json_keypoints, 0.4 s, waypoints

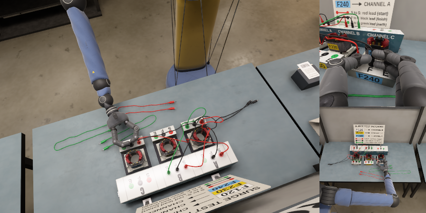R 857 -572 60, 90 40 -20, 40 -92 -2, 2, tips 0 -14 160, 15 8 160, -15 13 160. Base. Camera 1163 -426 992, -46 2 -89, 14 99 -5
{"arm": {"points": [749.4, -620.2, 83.3, 852.5, -562.3, 59.9, 861.3, -582.5, 59.3], "thumb": [0.0, -14.4, 159.7], "index": [15.2, 7.6, 160.2], "middle": [-15.2, 12.7, 160.4]}, "base": [0.0, 0.0, 0.000]}

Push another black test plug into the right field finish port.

{"arm": {"points": [749.6, -619.3, 79.3, 849.6, -554.5, 55.9, 864.5, -588.4, 55.0], "thumb": [0.0, -22.5, 160.5], "index": [15.2, 19.0, 159.9], "middle": [-15.2, 20.8, 160.3]}, "base": [0.0, -0.1, 0.000]}
